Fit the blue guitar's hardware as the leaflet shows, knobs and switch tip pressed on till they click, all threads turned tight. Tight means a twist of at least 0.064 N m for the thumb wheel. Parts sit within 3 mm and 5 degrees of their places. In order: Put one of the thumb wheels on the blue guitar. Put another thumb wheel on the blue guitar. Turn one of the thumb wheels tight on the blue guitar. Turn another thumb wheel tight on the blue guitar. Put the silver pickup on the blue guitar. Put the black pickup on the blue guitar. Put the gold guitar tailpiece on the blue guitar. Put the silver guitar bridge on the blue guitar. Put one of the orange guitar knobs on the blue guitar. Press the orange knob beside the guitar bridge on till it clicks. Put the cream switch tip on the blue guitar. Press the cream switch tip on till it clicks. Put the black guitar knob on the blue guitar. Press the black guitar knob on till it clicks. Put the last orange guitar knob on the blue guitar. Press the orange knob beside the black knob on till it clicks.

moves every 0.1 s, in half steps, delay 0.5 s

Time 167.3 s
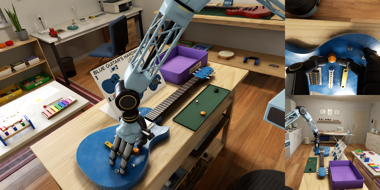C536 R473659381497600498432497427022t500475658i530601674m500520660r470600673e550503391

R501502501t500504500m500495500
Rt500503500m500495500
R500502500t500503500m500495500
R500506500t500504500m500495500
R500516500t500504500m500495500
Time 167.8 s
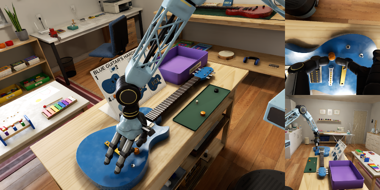C536 R473656381496600495432494427015t500479658i530622659m500517660r470623658e552501395

R500524500t500504500m500495500
R500526500t500504500
R500534500m500498500
R499542499
R499542499
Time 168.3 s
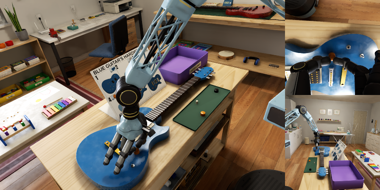C536 R473657381496600495432494427003t500484658i530624657m500510660r470625657e552502395

hold
R497540497t500501503
Rt500496503m500498503
hold
Rt500505500i500497503m500490496r500497503
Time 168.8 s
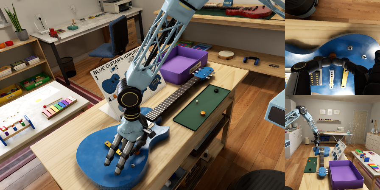C536 R473659381495600496432494427000t500486655i530624657m500509658r470625657e551503395

Rt500515494i500494505m500478486r500493506
R500518500t500513496i500495504m500482489
R497478497t500505502i500499500m500495499r500498501
R501448501t500496505i500504497m500509505r500504496
R510434510t500493505i500505496m500513505r500506495
R533444533i500504497r500505496
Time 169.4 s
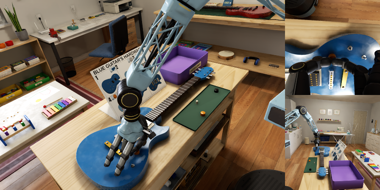C536 R473660381495600496432494427000t500486652i530623658m500505654r470624658e551503394

R557466559500502500500
R578480581501504499500
R589488592501506499500t500499500e548458537
R589496595501508499500
R591500596501508496500
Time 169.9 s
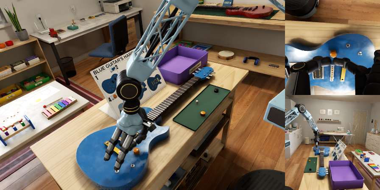C536 R475650382496600495432494427006t500483657i530624658m500513659r470623658e555498396

R592500598501506496500
R592500598503506497500
R591500596503508497500
R591500596501508496500
R591500596500508497500
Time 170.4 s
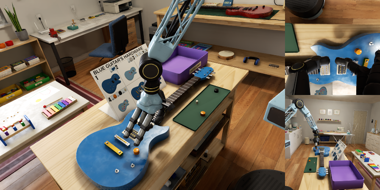C536 R495647404496600497429494430013t500481658i530625657m500517660r470625657e568486405

R592502595501506499500
R592502595503506497500
R592502595503506497500e541490538
R591510596501506496500e537496542
R588520593501506499500e531504551
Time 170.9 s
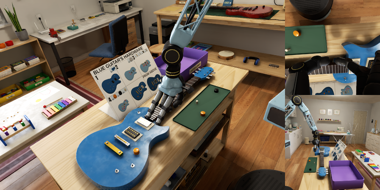C536 R519646429498600498425497434013t500481658i530625657m500517660r470625657e580480417

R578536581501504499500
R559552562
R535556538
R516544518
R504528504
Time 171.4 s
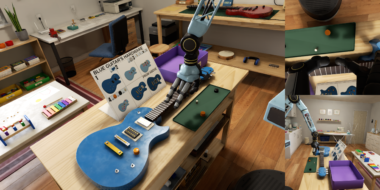C536 R543648454499600499421498438013t500481658i530625657m500517660r470625657e592477430

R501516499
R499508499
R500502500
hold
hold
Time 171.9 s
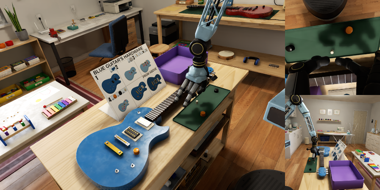C536 R554659466499600499420499440013t500480658i530625657m500517660r470625657e592483443

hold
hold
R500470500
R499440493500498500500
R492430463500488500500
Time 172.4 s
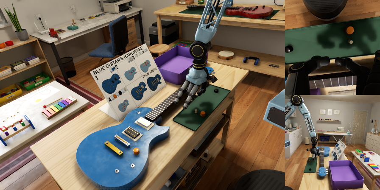C536 R554661465499600500420499439013t500480658i530625657m500517660r470625657e590484443

R484450434500476500500
R482504436499474499500
R489552458499480499500
R496566482499490499500
R499546493500496500500
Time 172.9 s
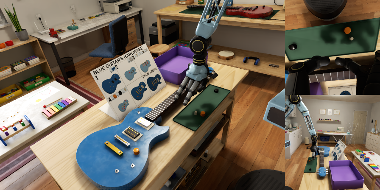C536 R553653464499600500421499439013t500480658i530625657m500517660r470625657e594480441

R500522497
R501512501
hold
R500502500
hold
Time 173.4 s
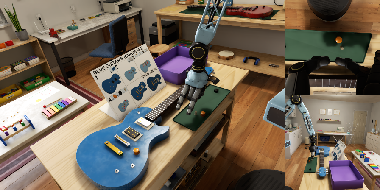C536 R550659453500600499432499426013t500480658i530625657m500517660r470625657e590481436

hold
hold
hold
R501472499
R500444494
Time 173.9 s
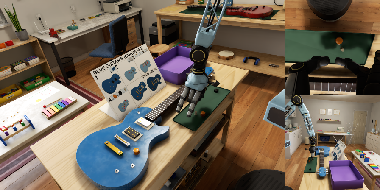C536 R550661453500600499432499426013t500480658i530625657m500517660r470625657e587483438

R494432472496504504500
R487448451493506507500
R486500452493506507500
R490550467493506504500
R494564486
R499546499
R501522499
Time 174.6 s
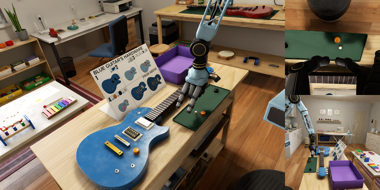C536 R550652451498600499432498427013t500480658i530625657m500517660r470625657e594477434

R501512499
hold
hold
hold
hold
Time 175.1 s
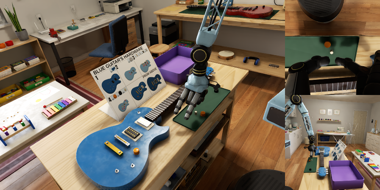C536 R548659443495600494429493430013t500480658i530625657m500517660r470625657e590481438

hold
R500516500
R499530501
R499536501500502500500
R500528500
R501522499
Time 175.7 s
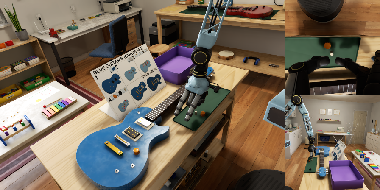C536 R548661443495600494429492430013t500480658i530625657m500517660r470625657e589483438

R500518500
R500512500
hold
hold
Rt500502500m500498500
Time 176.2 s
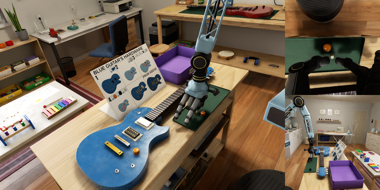C536 R548667443495600494429492430013t500480658i530625657m500517660r470625657e584487441

Rt500505500m500495500
hold
Rt500504500m500495500
Rt500504500m500495500
Rt500500499i500499501m500498499r500499501
Rt500501498i500494505m500496497r500494505
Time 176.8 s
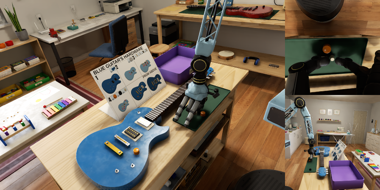C536 R548670443495600494429492430013t500481658i530625657m500517660r470625657e582489441

Ri500493506r500493506
Rt500503499i500493506m500495498r500493506
Ri500492506r500492506
Ri500492506r500492506
Ri500492506r500492506
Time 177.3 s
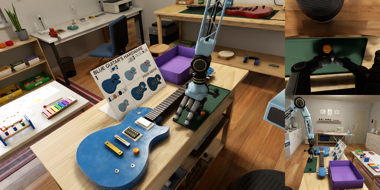C536 R548669443495600495429492430005t500485658i530625657m500513661r470625657e582489441

Ri500493505r500493505
R500496500
R500472500i500498501r500499501
R494442500
R472416500t500503498i500499500m500496498r500501499e548446463
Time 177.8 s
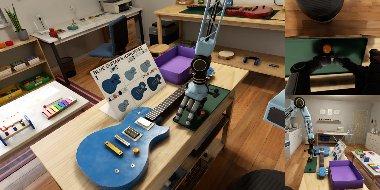C536 R548669443495600495429492430004t500484658i530614666m500512660r470614666e582489441

R445408501i500498501r500503498e541452456
R409424500e513474462
R385448501500502500500i500496502r500501499
R370472503501506499500r500501499
R366488504501508499500
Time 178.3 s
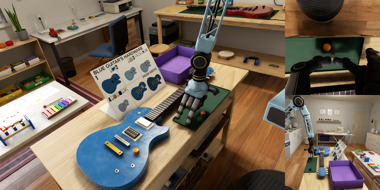C536 R547664443495600495429492430004t500484658i530607670m500512660r470609670e586485439

R364496503501506499500r500498501
R366500501501506499500
R367502503503506500500
R370504503501508501500r500496502
R384508503501508501500
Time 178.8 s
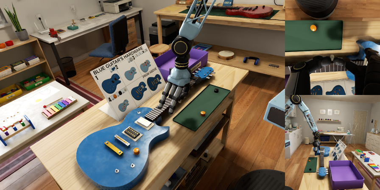C536 R524647444495600495427493432004t500484658i530603672m500512660r470610669e586480430

R405512501501506501500r500496502
R439516499501504501500r500497502
R470520501
R492516503
R497510500501500501500
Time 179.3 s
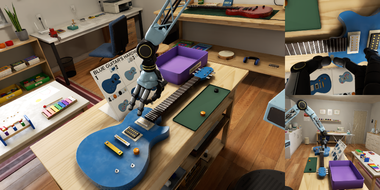C536 R489647444497600496423495436004t500484658i530602672m500512660r470608670e568493428

R500504500
hold
hold
hold
hold
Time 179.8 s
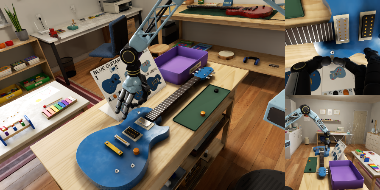C536 R474651444497600497421496439004t500484658i530602672m500512660r470603672e559503427

R499504496507500499500
R499508496511500497500
R499514493508500497500
R500520500
R501520501
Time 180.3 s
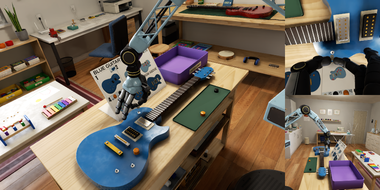C536 R474651444497600497421496439004t500484658i530602672m500512660r470603673e559503427

R500518500
R500516497
R500516500
hold
R501508501
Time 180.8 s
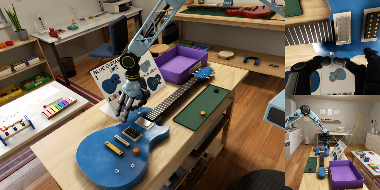C536 R474654444498600503421500439004t500484658i530602672m500512660r470603673e556505423

hold
hold
Rt500502499m500497499
Rt500501500m500499500
Rt500499500m500501500
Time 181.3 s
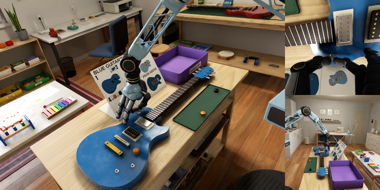C536 R474658444498600503421500439005t500484658i530602672m500512660r470603673e554507423

hold
Rt500498500m500501500
Rt500498500m500502500
Rt500498500m500502501
R501492501493500504500
R501482504487500507500t500500501
R503482506489500506500t500501500i500505497r500505497
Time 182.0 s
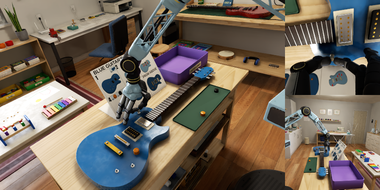C536 R474658444498600503421500439006t500484658i530602672m500513659r470603673e554507423

Rt500502500i500522484m500499500r500522484
Rt500506500m500495500
R500504500t500505500
R500514503t500505500m500495500
R501524501t500504500m500495500e487514496
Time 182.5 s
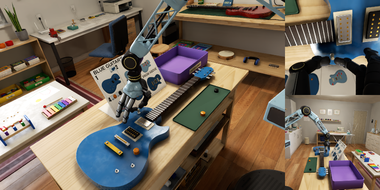C536 R474656445495600498421495439010t500482658i530602672m500515660r470603673e557506427

R500532500t500503500
R501538499t500502501
R500544500t500497501m500501501
R501548499t500506497i500499502m500486493r500496503
R501548499t500514492i500496504m500473483r500493506
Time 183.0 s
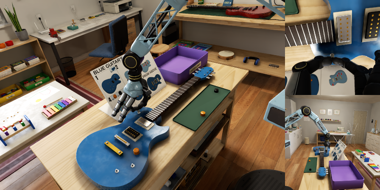C536 R474657444495600496421494439000t500488657i530624657m500509659r470625657e557506429

Rt500521489i500493506m500465476r500493506
Rt500519491i500493506m500467478r500492506
Ri500492506m500467479r500492506
Ri500492506r500492506
Ri500492506r500492505
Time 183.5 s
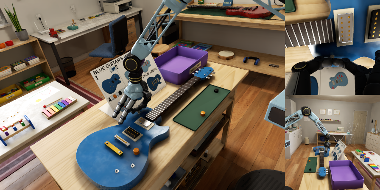C536 R474660444494600497421493439000t500490652i530624657m500509655r470622659e556508429

R501536499t500518492i500494504r500493504
R501504499t500511497i500500499m500477488r500500499
R504468501t500496503i500509493m500497500r500512492
R511444506t500486505i500515488m500513504r500515489
R524430510t500485505i500512491m500515504r500513490
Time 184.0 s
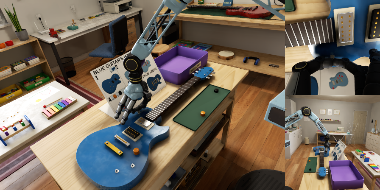C536 R474660445494600496421493439000t500491651i530613666m500508654r470611668e556508429

R562450523t500488503i500508494r500508493
R598472538t500494501m500507501r500505496
R622486548500498497500
R626492550500496497500m500501500
R627500548500496497500
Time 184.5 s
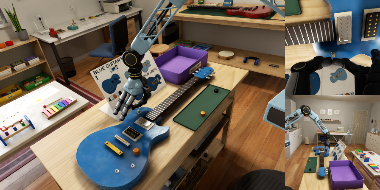C536 R475652445495600496421494439005t500484656i530620661m500512658r470618662e559504429

R629500549
R629498549501498499500
R627500551501496499500e562468520
R627502548500496497500
R629500549
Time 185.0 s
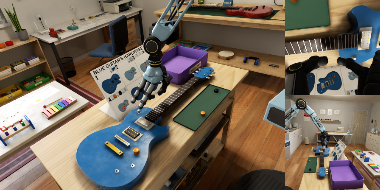C536 R502647455495600497422494438024t500475657i530625657m500522660r470625657e575490433

R629500549500498497500
R629500549501496496500
R626502549
R626506549501498499500
R627514551501498499500
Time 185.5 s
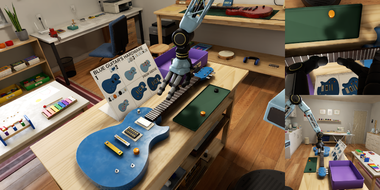C536 R535647468496600497424495435024t500475658i530625657m500523660r470625657e592481440

R622526545
R599544537
R571558528
R537554514
R514540506
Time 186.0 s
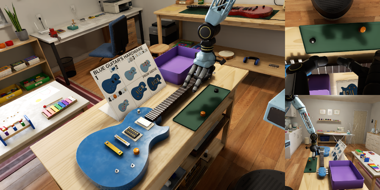C536 R568647481497600498426496433024t500475658i530625657m500523660r470625657e611476447

R503522500
R499512499
hold
R500502500
hold
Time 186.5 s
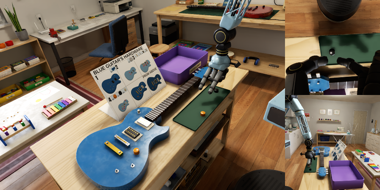C536 R588659488497600497426496433024t500475658i530625657m500522660r470625657e620481460

hold
hold
R499516501
R499530501
R497536500
R499528499
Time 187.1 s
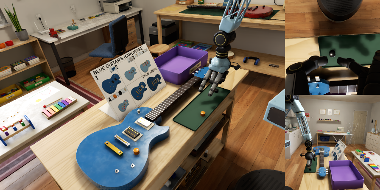C536 R588661488498600498426497433024t500475658i530625657m500522660r470625657e617484461

R499522499
R500520500
hold
hold
R500500500
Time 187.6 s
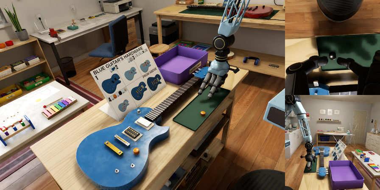C536 R587667489498600498426497433024t500475658i530625657m500522660r470625657e615487465

Rt500504500m500496500
Rt500506500m500495500
Rm500495500
Rt500504500m500495500
Rt500500499i500499501m500497498r500499501
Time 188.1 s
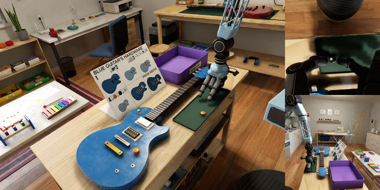C536 R587670488498600498426497433024t500475658i530625657m500522660r470625657e613490467

Rt500501498i500495504m500494496r500493506
Ri500492507
Rt500503498i500492506m500494498r500493506
Ri500492506r500492506
Ri500492506r500492506
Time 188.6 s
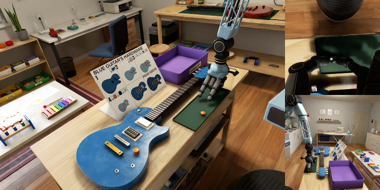C536 R587670489498600498426497433017t500479658i530625657m500519661r470625657e612490467

Ri500492505m500495498r500492506
R500484500i500492505r500493505
R499456499
R490426487i500494503r500499501
R473408470e520434424
